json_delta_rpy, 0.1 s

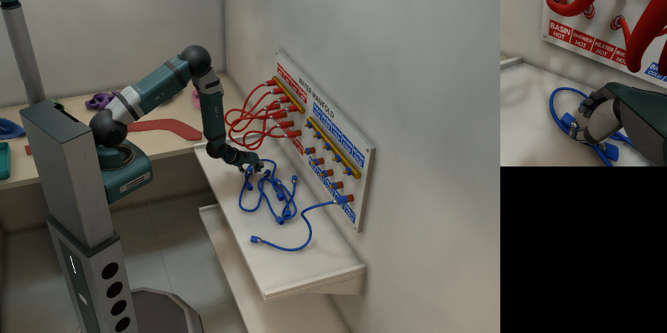R 574 -93 821, 30 24 -92, 79 -60 10, 33, tips 15 23 124, 21 71 125, 4 71 126. Base. Camera -600 -1247 2046, 58 56 -59, 70 -72 0

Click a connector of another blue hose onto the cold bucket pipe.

{"arm": {"position": {"x": 2.6, "y": 1.7, "z": -6.4}, "rotation": {"roll": 0.1, "pitch": 0.1, "yaw": 0.3}, "grip": 0.36}}
